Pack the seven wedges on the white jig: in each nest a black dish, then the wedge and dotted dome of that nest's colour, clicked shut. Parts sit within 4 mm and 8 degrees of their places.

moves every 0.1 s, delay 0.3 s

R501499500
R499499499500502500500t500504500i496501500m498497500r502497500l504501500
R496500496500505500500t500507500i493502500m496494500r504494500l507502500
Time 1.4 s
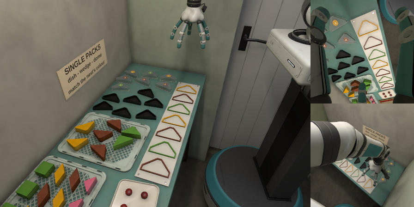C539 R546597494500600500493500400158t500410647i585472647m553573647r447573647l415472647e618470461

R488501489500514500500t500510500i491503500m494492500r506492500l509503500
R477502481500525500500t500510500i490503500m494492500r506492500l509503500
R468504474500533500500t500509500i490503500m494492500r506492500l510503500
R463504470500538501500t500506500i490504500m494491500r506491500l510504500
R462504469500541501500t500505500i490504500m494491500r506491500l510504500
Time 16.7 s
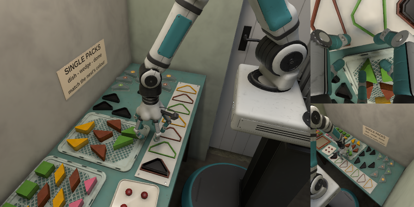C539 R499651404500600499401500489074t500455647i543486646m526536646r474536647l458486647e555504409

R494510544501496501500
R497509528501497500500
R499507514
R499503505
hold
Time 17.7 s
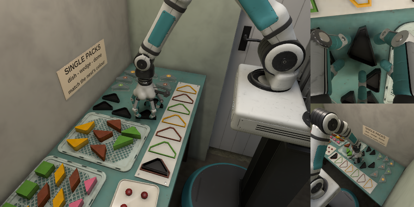C539 R494657434500600500402500479074t500455647i543486646m526536646r474536647l458486647e549509423

R501508500
R501509500
R501507500
R501504501t500502500i499501500m499499500r501499500l502501500
R501501501t500505500i495502500m497496500r503496500l505502500
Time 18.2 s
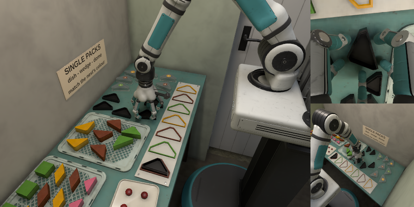C539 R494660434500600500402500479074t500455647i543486646m526536646r474536647l458486647e548511423

Rt500509500i492503500m495493500r505493500l508503500
Rt500510500i490503500m494492500r506491500l510504500
Rt500511500i489503500m494491500r507490500l511504500
Rt500501500i498501500m500499500r501499500l502501500
Rt500503498i495501498m497496498r503496498l506502497
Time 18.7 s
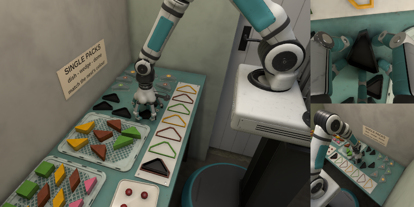C539 R494662434500600500402500479060t500463647i537488647m522531647r478531647l464488647e546512423

Rt500507497i491503496m494492496r506492496l510503495
Rt500507497r506492496
R501494500i491502497m493493497
R501487500
R501480500
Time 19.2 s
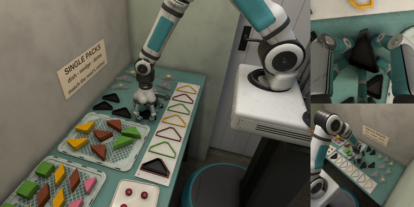C539 R494662434500600500402500479057t500465647i536489647m522530647r479530647l466489647e546512423

R503477499
R505479492500501500500
R508484482500503500500
R513491467500505500500
R518496455500506500500
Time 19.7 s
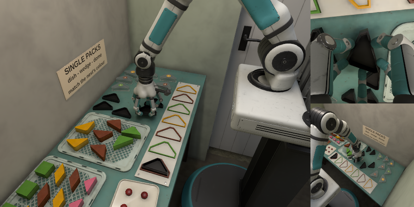C539 R495653433500600500402500480057t500465646i536489647m522530646r479530646l466489646e552506421

R521499447500506500500
R522500445499507500500i490501497r506494497
R523502444499507500500
R522504445499507500500
R519507452499506500500
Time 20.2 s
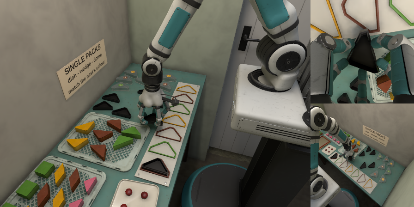C539 R504651408500600501400500491057t500465646i536489647m522530646r479530646l466489646e558501409

R516508462499505500500
R511508476499503500500
R505506488499502500500
Ri490500496m492494496l508503497
R501500500
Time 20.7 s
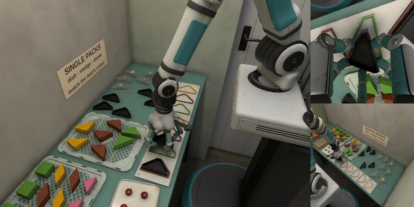C539 R513654386500600501400500500057t500465646i535489647m522530646r479530646l466489646e560501399

hold
hold
R501502501
R501505501
R501507500
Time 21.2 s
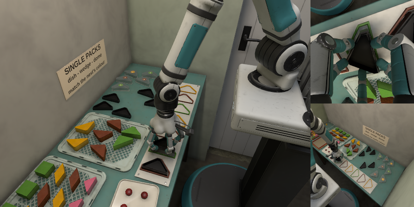C539 R513655384500600500400500502057t500465646i535489646m522530646r478530646l465489646e559502397

R501508500
R501507500
R501505501
R501503501
Rt500504498i493500498m494496498r505496498l507502498
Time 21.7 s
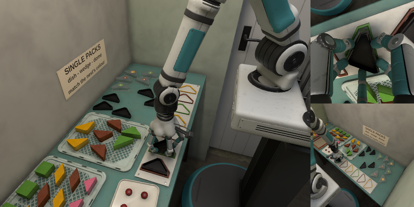C539 R513659384500600500400500502057t500465646i535489646m522530646r478530646l465489646e556504396

Rt500501500i498500500m498499500r502498500l502501500
Rt500499500i501500500m500501500r500501500l499500500
hold
Rt500499500m500501500r499501500l499500500
Rt500499500i501499500m500501500l499500500
Rt500497500i503498500m502502500r498502500l497499500
Rt500496500i504498500m503504500r497504500l496499500
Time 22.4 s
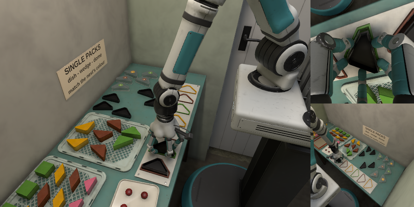C539 R513660384500600500400500502061t500463646i537489646m523531646r477531647l464488647e555505396

Ri503499500m502503500r497504500
Rt500497500i501500500m501501500r499502500l498499500
hold
Rm499500500
R501498500i500499500
R501494500
